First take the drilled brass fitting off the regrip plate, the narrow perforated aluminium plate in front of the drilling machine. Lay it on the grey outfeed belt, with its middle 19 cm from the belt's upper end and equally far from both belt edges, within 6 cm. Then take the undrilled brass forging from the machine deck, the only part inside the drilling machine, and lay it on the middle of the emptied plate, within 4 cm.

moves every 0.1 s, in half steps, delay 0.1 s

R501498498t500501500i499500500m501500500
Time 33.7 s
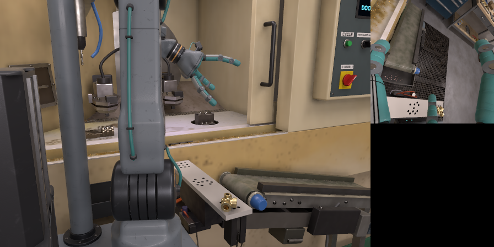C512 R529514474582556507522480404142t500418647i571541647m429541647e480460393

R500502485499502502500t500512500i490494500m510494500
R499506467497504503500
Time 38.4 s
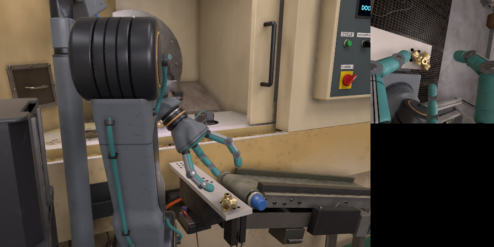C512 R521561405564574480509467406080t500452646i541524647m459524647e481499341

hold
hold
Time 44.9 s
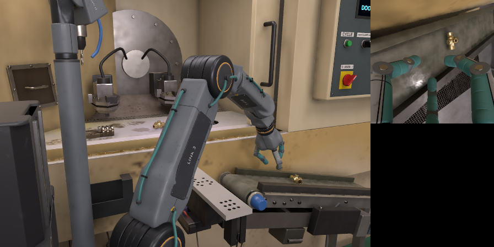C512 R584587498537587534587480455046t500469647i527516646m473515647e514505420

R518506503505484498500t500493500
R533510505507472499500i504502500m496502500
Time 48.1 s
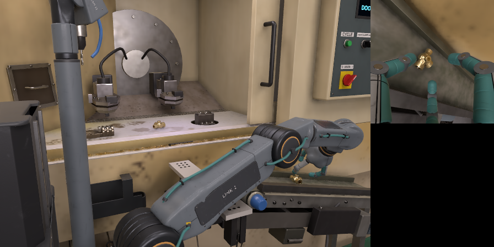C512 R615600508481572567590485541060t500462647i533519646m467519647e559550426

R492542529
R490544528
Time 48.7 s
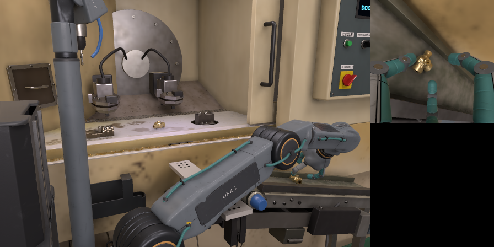C512 R615601510482572568590484540060t500462647i533519646m467519647e559551427

hold
R499500502500500500500
hold
R499500502500500500500
R497496501
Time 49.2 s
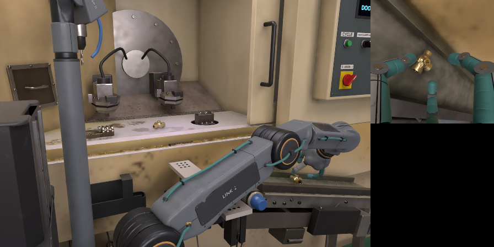C512 R615601510482572568590484540060t500462647i533519646m467519647e559551427

R496490500
R492486499
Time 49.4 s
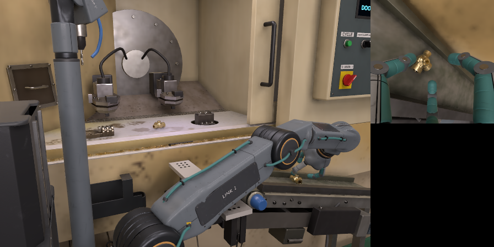C512 R615601510483571568590484540060t500462647i533519646m467519647e559551427

R493482497
hold
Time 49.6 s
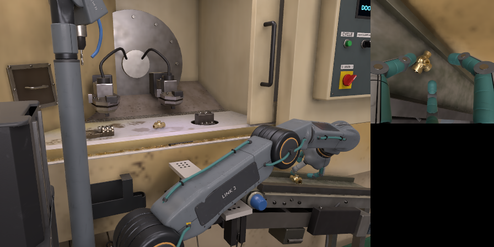C512 R615600510482572568590484540060t500462647i533519646m467519647e558549427

hold
R498498499
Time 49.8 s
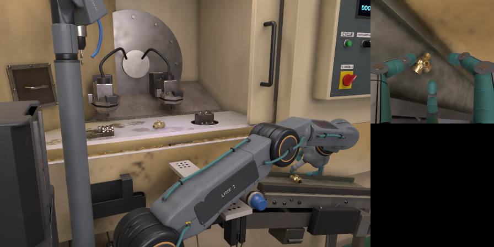C512 R614598510482572568590484540060t500462647i533519646m467519647e558549427

hold
R499498497
hold
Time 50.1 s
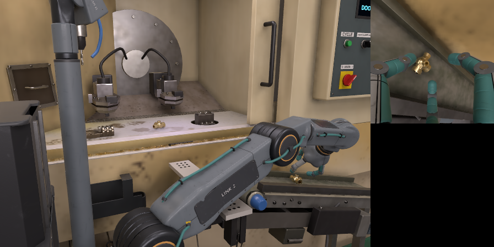C512 R614598510482572568590484540060t500462647i533519646m467519647e558549427

Re500490500
Re502480501
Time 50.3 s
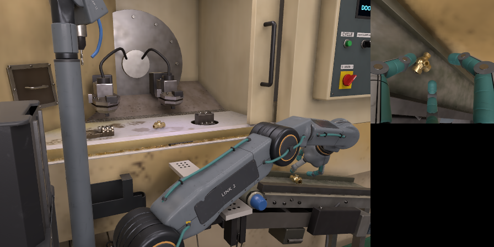C512 R614598509482572568590484540060t500462647i533519646m467519647e558548426

R498500499e504472502
Re504468502
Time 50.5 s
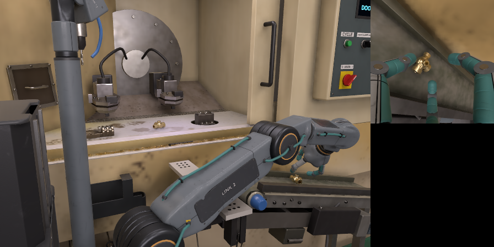C512 R614598509482572568590484540060t500462647i533519646m467519647e558546427

Re504466502
Re506464502
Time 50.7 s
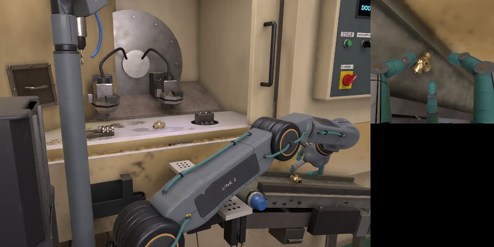C512 R614598509482572568590484541060t500462647i533519646m467519647e559543427

R501498498e506466502
Re506470502
